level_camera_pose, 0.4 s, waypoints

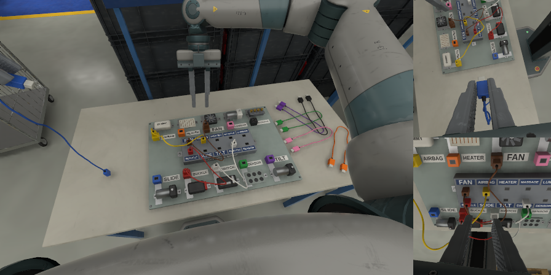R -21 427 416, 1 88 -47, 100 0 2, 33. L -356 186 257, 38 92 5, 13 0 -99, 19. Base. Head -11 57. Camera 645, 0 84 54, 100 0 0
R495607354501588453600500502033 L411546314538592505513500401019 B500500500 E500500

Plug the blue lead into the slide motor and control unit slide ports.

L417537319525596513546500411000
